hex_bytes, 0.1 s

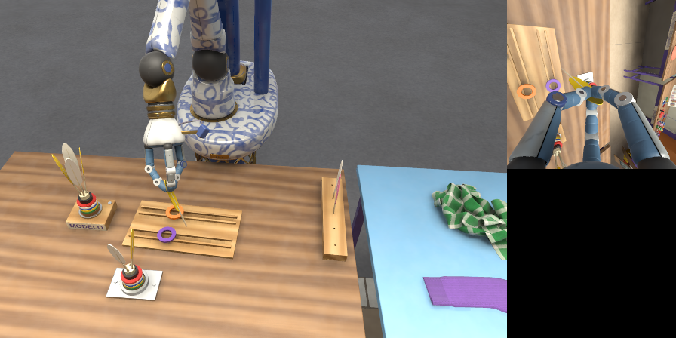R -185 641 621, 7 83 -55, -62 -39 -68, 0, tips 0 -7 146, 6 3 146, -7 5 147. Base. Camera 885, 0 69 72, 100 -1 0

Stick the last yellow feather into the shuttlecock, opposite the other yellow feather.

78391381A81E80D825FFF800800800800800800800800800800800800
